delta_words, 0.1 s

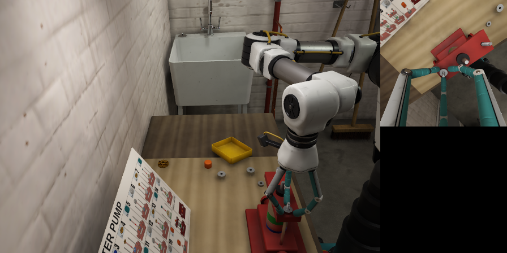R 206 579 495, 0 100 0, 93 0 36, 25, tips 0 -18 199, 17 10 199, -17 10 199. Camera 788, -3 56 83, 100 5 0

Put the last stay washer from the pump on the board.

R down 1 close 6t500504501i497498501m503498501
